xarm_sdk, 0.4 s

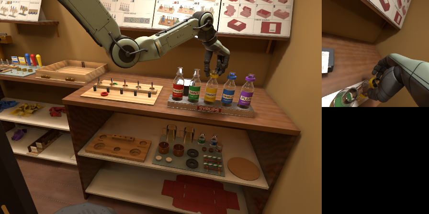R 746 -207 200, 3 -1 -100, 95 -31 3, 45, tips 20 24 149, 31 88 150, 8 88 150, -13 48 79. Base. Camera -76 -617 439, 66 60 -45, 69 -72 4
arm.set_servo_cartesian([746.5, -206.6, 199.9, 178.0, -0.1, 72.1])
arm.set_gripper_position(335)
arm.move_thumb(19.7, 23.6, 148.6)
arm.move_index(31.1, 87.8, 149.8)
arm.move_middle(8.4, 88.5, 150.0)
arm.move_ring(-13.4, 48.0, 79.4)
base.move(0.0, 0.0, 0.0)

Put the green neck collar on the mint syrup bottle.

arm.set_servo_cartesian([746.1, -205.2, 227.4, 178.0, -0.1, 72.1])
arm.set_gripper_position(379)
arm.move_thumb(19.7, 20.6, 148.6)
arm.move_index(31.1, 91.8, 149.8)
arm.move_middle(8.4, 91.5, 149.9)
arm.move_ring(-13.4, 48.0, 79.6)
base.move(0.2, 0.0, 0.0)
